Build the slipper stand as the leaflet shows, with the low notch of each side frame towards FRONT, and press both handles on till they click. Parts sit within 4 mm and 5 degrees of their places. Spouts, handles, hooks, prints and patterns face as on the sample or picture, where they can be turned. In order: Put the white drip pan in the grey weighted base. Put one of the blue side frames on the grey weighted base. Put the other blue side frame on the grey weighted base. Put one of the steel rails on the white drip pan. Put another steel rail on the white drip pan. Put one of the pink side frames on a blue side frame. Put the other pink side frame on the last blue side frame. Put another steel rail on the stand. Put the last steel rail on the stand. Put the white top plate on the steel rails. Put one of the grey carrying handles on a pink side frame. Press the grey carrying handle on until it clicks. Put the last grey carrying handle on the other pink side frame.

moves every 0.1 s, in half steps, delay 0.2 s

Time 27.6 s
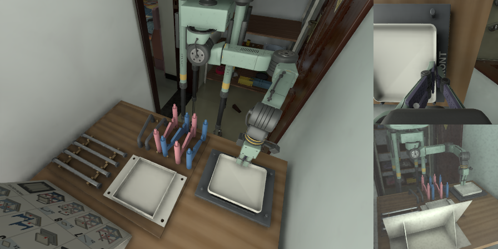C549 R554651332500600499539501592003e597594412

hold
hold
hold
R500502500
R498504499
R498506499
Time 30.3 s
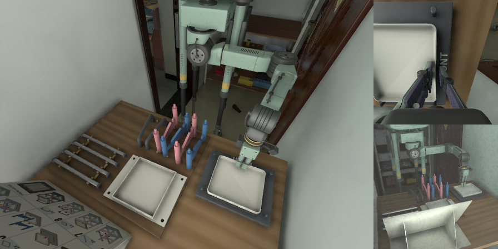C549 R554652332499600499539501592014e597595412

R474424512500512500510e493460492
R449422521500528500500e491454491
R429430530500542500500
R423450533503554499500
R420466534503562499500
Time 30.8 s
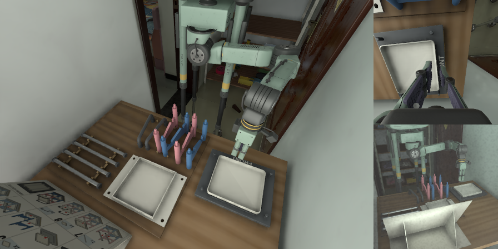C549 R546635335499600498552502585021e596588411

R424478531502566501500e486494475
R429486530500564500500e487492478
R432490529500564500500e483472480
R432492529502564501500e479466479
R435492528502562501500e479488471
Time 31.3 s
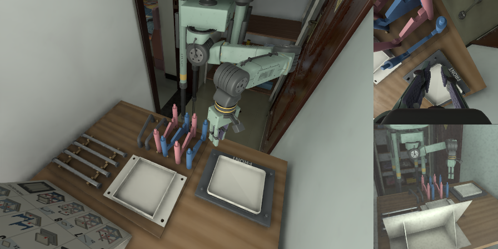C549 R526628344500600499590501543024e592584405

R432494529500564500500e479500467
R431494530500564500500
R428494531500566500500
R420496534502566501500e462506452
R419500533500560500500e455500451
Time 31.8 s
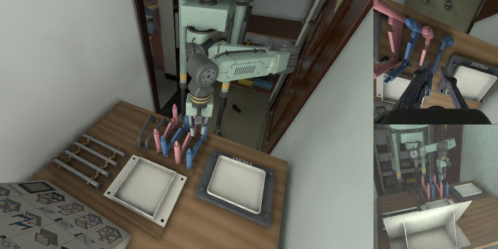C549 R507626352500600500599500485024e586580397

R424504531500548500500e456502453
R439510528500536500500e461502462
R465516516502518501500
R486516506502506501500
hold
